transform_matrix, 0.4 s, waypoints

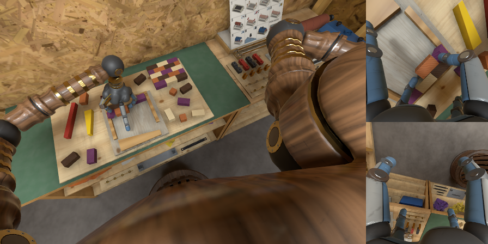R 70 -748 228, 0 0 -100, 46 89 0, 195, tips 0 -110 179, 109 0 179, 0 109 179, -109 0 179. L 617 131 87, -2 25 -97, -6 97 25, 85, tips 0 52 179, 145 0 159, 0 -52 179, -143 0 160. Base. Camera 93 -26 836, 39 -15 -91, -37 -93 0
right matrix: -0.890 0.455 -0.005 0.070 0.455 0.890 -0.001 -0.748 0.004 -0.003 -1.000 0.228; gripper: 0.195; thumb: 0.000 -0.110 0.179; index: 0.109 0.000 0.179; middle: 0.000 0.109 0.179; ring: -0.109 0.000 0.179
left matrix: -0.998 -0.058 -0.017 0.617 -0.060 0.965 0.253 0.131 0.002 0.254 -0.967 0.087; gripper: 0.085; thumb: 0.000 0.052 0.179; index: 0.145 0.000 0.159; middle: 0.000 -0.052 0.179; ring: -0.143 0.000 0.160
base: 0.000 0.000 0.000

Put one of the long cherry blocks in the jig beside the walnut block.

right matrix: -0.890 0.455 -0.004 0.070 0.455 0.890 -0.001 -0.747 0.003 -0.003 -1.000 0.228
left matrix: -0.998 -0.060 -0.003 0.616 -0.060 0.998 0.009 0.165 0.003 0.009 -1.000 0.112; gripper: 0.084; thumb: 0.000 0.053 0.179; index: 0.146 0.000 0.158; ring: -0.147 0.000 0.156
